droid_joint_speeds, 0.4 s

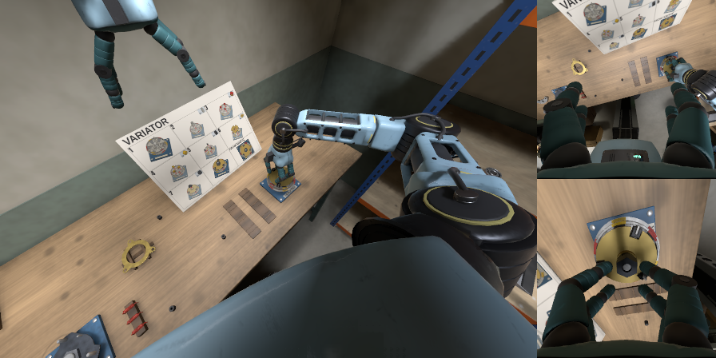R joints 58 59 -72 110 -105 84 43, 435 -233 93, -1 7 -100, -100 -10 0, 34, tips 19 -26 131, 19 25 131, -19 25 131, -19 -25 131. L joints 137 1 -115 59 -39 98 -39, 472 -4 454, 0 0 -100, 0 -100 0, 112, tips 19 66 131, 19 -66 131, -19 -66 131, -19 66 131. Torso joints 781. Base. Camera 117 -34 619, 49 -25 -83, -45 -89 0

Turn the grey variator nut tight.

[0.09, 0.01, -0.10, -0.01, 0.05, 0.14, -2.15, 0.69, 0.000, 0.000, 0.000, 0.000, 0.000, 0.000, 0.000, 0.000, 0.000, 0.000, 0.000, 0.000, 0.00, 0.00, 0.00, 0.00, 0.00, 0.00, 0.00, 0.00, 0.000, 0.000, 0.000, 0.000, 0.000, 0.000, 0.000, 0.000, 0.000, 0.000, 0.000, 0.000, 0.000, 0.000, 0.000, 0.000]
